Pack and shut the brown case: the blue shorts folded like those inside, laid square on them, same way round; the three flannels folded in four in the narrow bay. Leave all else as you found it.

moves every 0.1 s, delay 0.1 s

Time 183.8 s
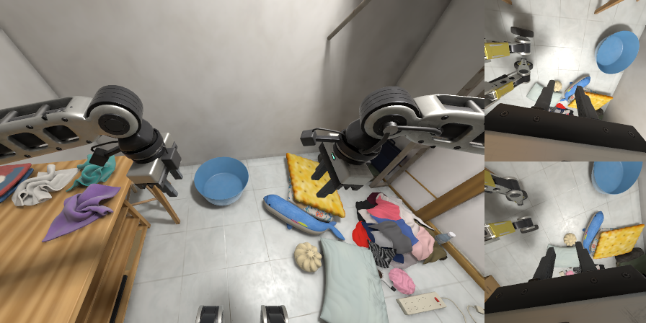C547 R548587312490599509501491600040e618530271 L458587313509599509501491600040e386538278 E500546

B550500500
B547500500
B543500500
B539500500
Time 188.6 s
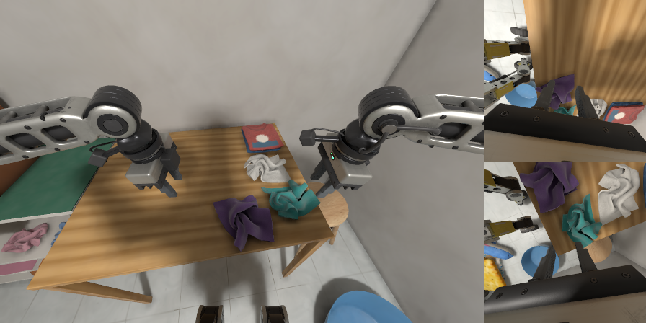C547 R548587312490599509501491600040e618530275 L458587312509599509501491600040e386538281 E500546

B511500533
B509500527
B507500521
B506500515
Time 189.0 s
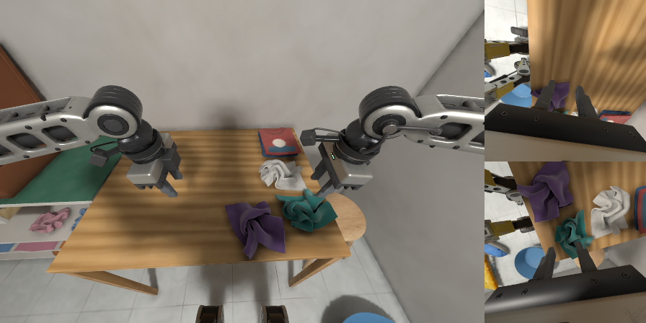C547 R548587312490599509501491600040e618530273 L458587312509599509501491600040e387538281 E500546

R501500499500501500500 L501500501 B503500509
hold
hold
R500500500
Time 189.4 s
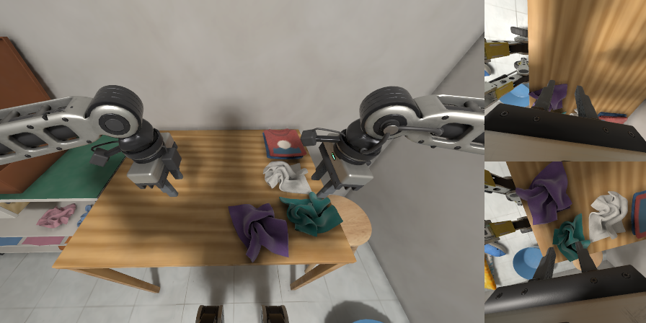C547 R548587312490599509502491600040e618530274 L458587313509599509501491600040e386538281 E500546

hold
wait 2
E496502
E481514
E461529
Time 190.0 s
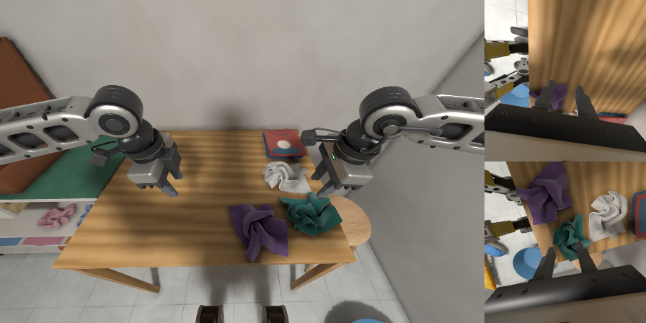C547 R548587312490599509501491600040e618530275 L458587313509599509501491600040e386538281 E500546

E450537
E460530
hold
hold
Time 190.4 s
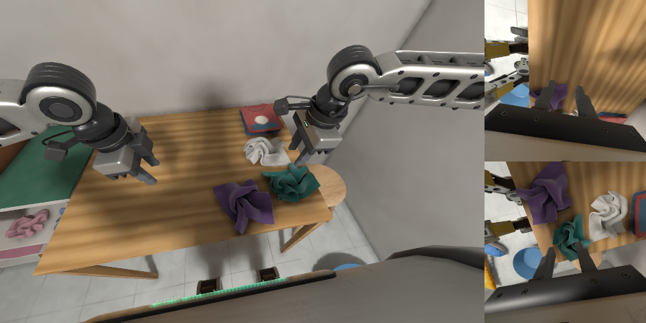C554 R533585320488599507484491598040e609527296 L445585306507599510484491598040e380536262 E490554

hold
hold
hold
hold
L506509504499493500500
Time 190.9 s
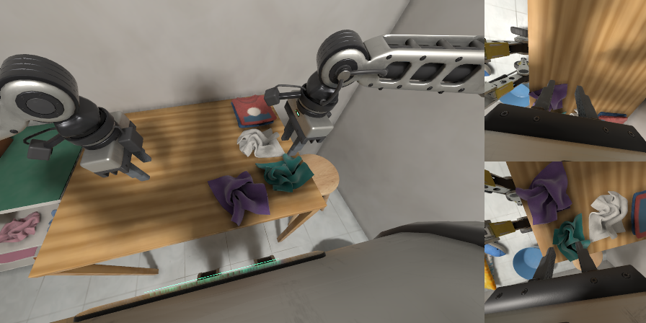C556 R531585322488599506481491598040e607527300 L442585304507599510481491598040e379535259 E488555

L513518509498486500503
L516521510497484499500
L516521510497484499500
L515521510497484500500
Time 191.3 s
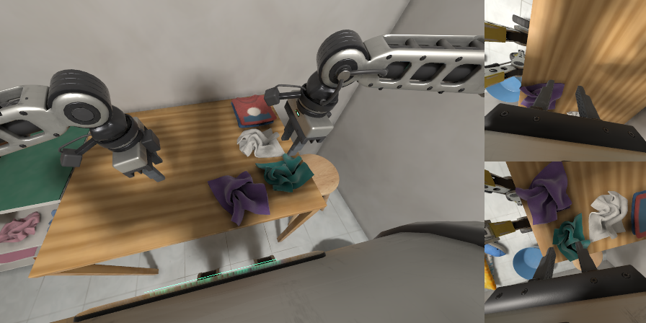C556 R531585322488599506481491598040e607527300 L448592308506600508461495592043e382539264 E488555

L515520510497484500500
L515520510498484499500
L515521509498484499503
L515520509498484500500
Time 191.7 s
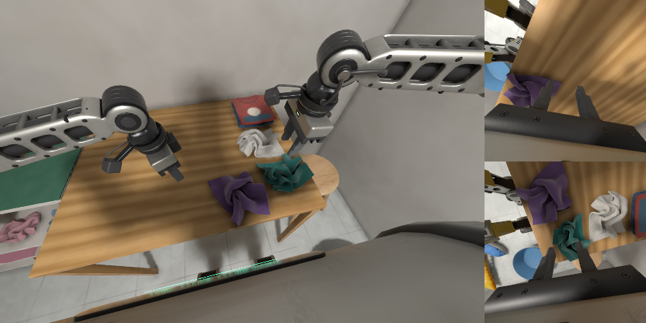C556 R531585322488599507481491598040e607527300 L455601312505600505440499580043e389545272 E488555

L516520510498484500503
L516520510497484499500
L515520510497484499500
L515521510498484500500
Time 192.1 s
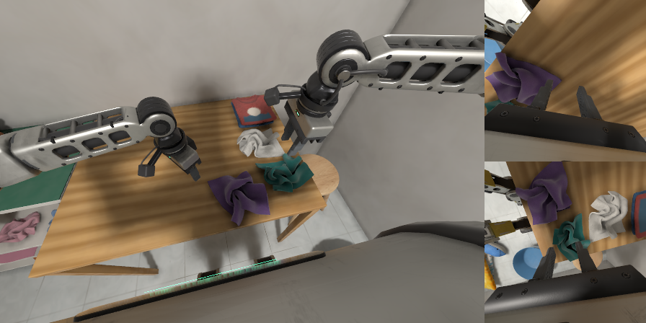C556 R531585322488599507481491598040e607527300 L462610317504600501422502562047e397551278 E488555

L515521510498484500503
L515520510497484499500e518509509
L514520509498486499500
L509521505499491500500
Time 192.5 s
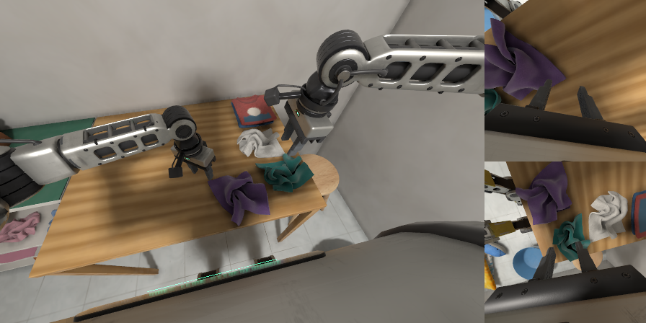C556 R531585322488599507481491598040e607527300 L468620321505600498409505541050e405556282 E488555

L503521502
L500521501
L500522500
L500522500
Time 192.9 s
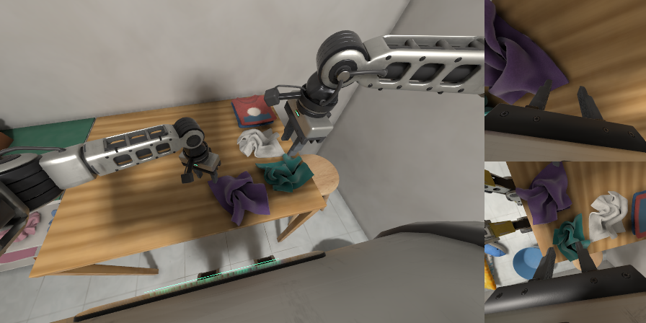C556 R531585322488599506481491598040e607527300 L470630322505600498407505536050e409561282 E488555

L500519500
L500512500
hold
hold
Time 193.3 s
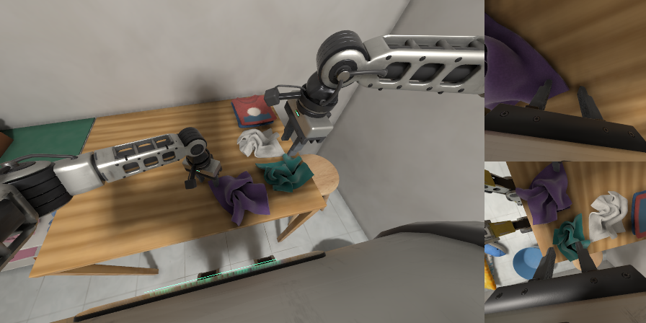C556 R531585322488599506481491598040e607527300 L470636322505600498407505536050e411564281 E488555

hold
hold
L499501500
hold
L500502500
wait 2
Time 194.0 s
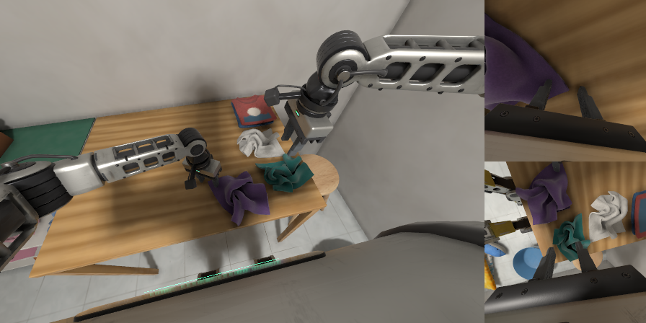C556 R531585322488599507481491598040e607527300 L470637322505600498407505536050e411564281 E488555

L500501499500500500490
L501501499
L502501499500500500490
L504501498
L504501498500500500490
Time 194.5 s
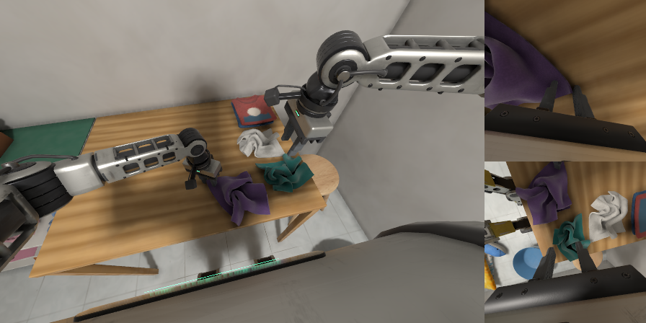C556 R531585322488599507481491598040e607527300 L470637322505600498407505536030e411564281 E488555

L504502498
L504502498500500500490
L504502498
L504503498500500500495
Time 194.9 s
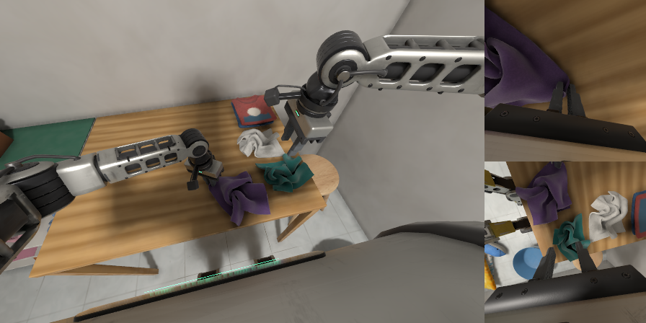C556 R531585322488599507481491598040e607527300 L472637321505600498407506536010e412565281 E488555

L503502498500500500495
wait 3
L501503499
hold
hold
L501502499
hold
hold
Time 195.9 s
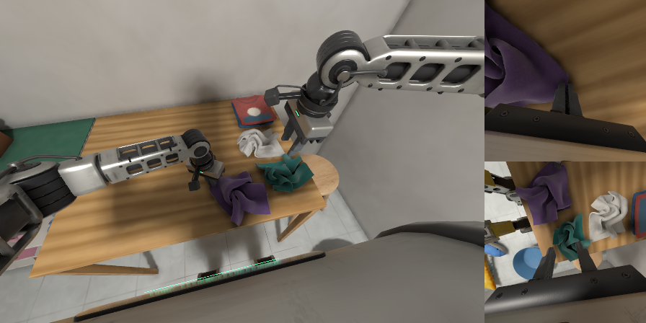C556 R531585322488599507481491598040e607527300 L473636321505600499407505536003e412565281 E488555

hold
hold
hold
hold
hold
hold
L501503499
hold
L501502499
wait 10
L501503499
hold
hold
L501502499
hold
hold
hold
hold
hold
hold
hold
hold
L500503499
hold
L501502499
hold
hold
hold
hold
hold
hold
L500503499
hold
hold
L495497501
L490492503499501501500
